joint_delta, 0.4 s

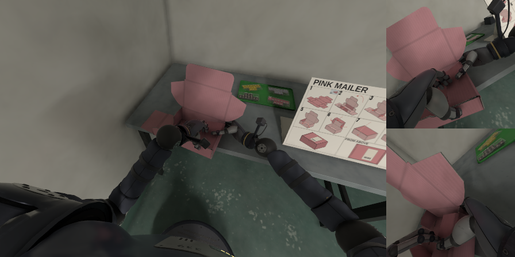R joints 34 28 -55 89 77 -20 60, 560 45 74, -9 98 -18, 97 4 -25, 88, tips 17 -5 125, 21 97 125, 4 98 125, -12 100 121, -27 98 105. L joints 7 13 -22 129 8 -79 28, 476 87 78, 18 -24 -95, -97 10 -21, 69, tips 15 -5 124, 21 -89 126, 4 -88 125, -13 -83 122, -27 -85 109. Torso joints 659. Base. Head 16 51. Camera 122 21 584, 60 18 -78, 28 -96 0

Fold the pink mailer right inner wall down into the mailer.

R493502500505497506497479t498508501i500496501m500497500r500492500l500500500 L500500500498501500500497t500497500i500500500m500501500r500500500l500499500 B500500500 E500500
